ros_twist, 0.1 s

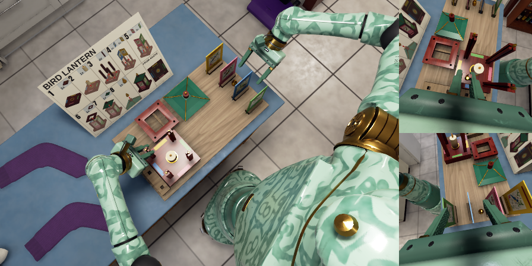R 353 -397 1057, 15 60 -79, 97 -24 0, 80. L 503 31 1035, -15 -56 -81, -97 25 0, 17. Base. Camera 278 56 1938, 12 -19 -98, -84 -54 0

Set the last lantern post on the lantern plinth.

right_twist: {linear: {x: 0.000, y: 0.000, z: 0.000}, angular: {x: 0.00, y: 0.00, z: 0.00}}
right_gripper: {position: 0.080}
left_twist: {linear: {x: 0.004, y: -0.008, z: -0.035}, angular: {x: 0.00, y: 0.00, z: 0.00}}
left_gripper: {position: 0.000}
cmd_vel: {linear: {x: 0.000, y: 0.000}, angular: {z: 0.00}}
